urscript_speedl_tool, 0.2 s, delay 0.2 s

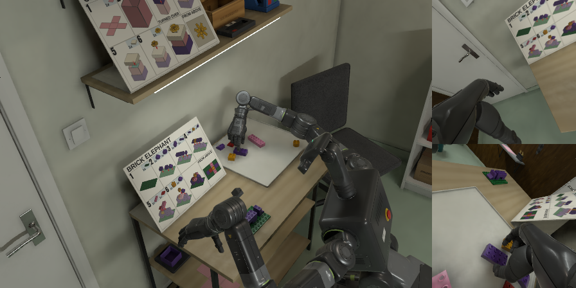R 39 1167 1511, 0 100 0, -37 0 -93, 27, tips 15 18 124, 15 76 125, 6 43 74, -10 41 66, -22 39 59. L -105 986 792, 0 100 0, 91 0 -41, 96, tips 15 12 123, 21 -106 124, 4 -106 125, -13 -107 122, -28 -104 102. Base. Camera 2001, -4 61 79, 100 7 0

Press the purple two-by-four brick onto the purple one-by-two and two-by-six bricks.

speedl(in_tool([0.000, 0.001, 0.047, 0.00, 0.00, 0.00]), a=5) # right
rq_move(211) # right
set_thumb([0.001, 0.015, 0.000]) # right
set_index([0.002, -0.019, 0.000]) # right
set_middle([0.000, 0.000, 0.000]) # right
set_ring([0.000, 0.000, 0.000]) # right
set_little([0.000, 0.000, 0.000]) # right
speedl(in_tool([0.000, 0.000, 0.000, 0.00, 0.00, 0.00]), a=5) # left
rq_move(0) # left
set_thumb([0.000, 0.000, 0.000]) # left
set_index([0.000, 0.000, 0.000]) # left
set_middle([0.000, 0.000, 0.000]) # left
set_ring([0.000, 0.000, 0.000]) # left
set_little([0.000, 0.000, 0.000]) # left
set_base([0.000, 0.000, 0.00])
